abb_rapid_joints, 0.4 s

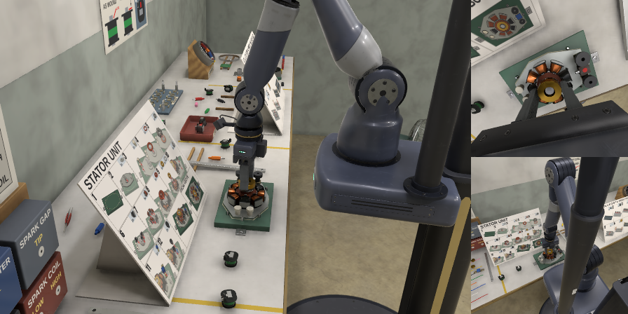R joints -11 42 121 1 17 -168, 345 59 880, 0 1 -100, -4 -100 -1, 43. Torso joints 587. Base. Camera 148 1086 1483, 19 -87 -46, -97 -22 2
MoveAbsJ [-11.2,41.7,121.3,1.4,16.8,-168.0], vmax, fine, tool0;
g_MoveTo 43.4;
Set_torso [586.8];
Set_base [0.0,0.0,0.0];

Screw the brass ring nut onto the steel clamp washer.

MoveAbsJ [-11.1,41.0,121.3,1.4,17.4,-168.0], vmax, fine, tool0;
g_MoveTo 37.3;
Set_base [-0.1,0.0,0.0];
